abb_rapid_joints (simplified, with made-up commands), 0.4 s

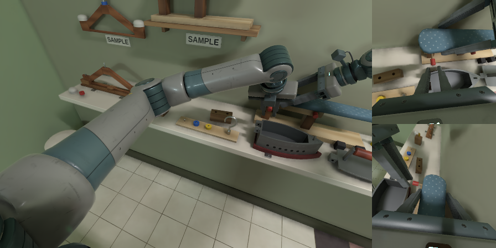R joints 95 26 -96 54 -46 61 104, 832 -95 956, 18 70 -69, 98 -4 21, 81. L joints 81 12 -69 90 55 -90 71, 737 -47 930, 49 -17 -86, -4 -98 18, 24. Torso joints 589. Base. Camera 134 33 1323, 70 30 -65, 39 -92 0
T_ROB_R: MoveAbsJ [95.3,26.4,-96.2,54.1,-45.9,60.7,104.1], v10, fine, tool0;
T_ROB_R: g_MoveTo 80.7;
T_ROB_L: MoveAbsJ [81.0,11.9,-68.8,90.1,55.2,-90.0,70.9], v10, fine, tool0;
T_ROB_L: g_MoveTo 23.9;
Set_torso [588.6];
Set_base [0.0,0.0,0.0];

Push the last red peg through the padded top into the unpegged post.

T_ROB_R: MoveAbsJ [95.3,26.2,-96.7,53.8,-46.2,61.2,104.6], v20, fine, tool0;
T_ROB_R: g_MoveTo 70.7;
T_ROB_L: MoveAbsJ [81.0,11.9,-69.0,90.3,54.8,-90.1,71.0], v10, fine, tool0;
T_ROB_L: g_MoveTo 0.0;
